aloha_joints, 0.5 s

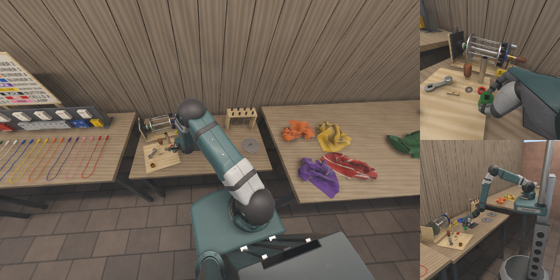R joints -23 60 108 -34 42, 577 256 89, 8 47 -88, 99 -16 0, 16, tips 15 25 124, 15 67 125, 7 45 63. Torso joints 704. Camera 10 154 926, 56 -15 -82, -26 -96 0
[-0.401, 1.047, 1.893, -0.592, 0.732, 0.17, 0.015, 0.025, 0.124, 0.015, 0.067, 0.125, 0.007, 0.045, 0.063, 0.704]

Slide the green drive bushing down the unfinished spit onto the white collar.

[-0.312, 0.716, 2.091, -0.457, 0.723, 0.01, 0.015, 0.034, 0.122, 0.016, 0.060, 0.124, 0.007, 0.045, 0.063, 0.704]
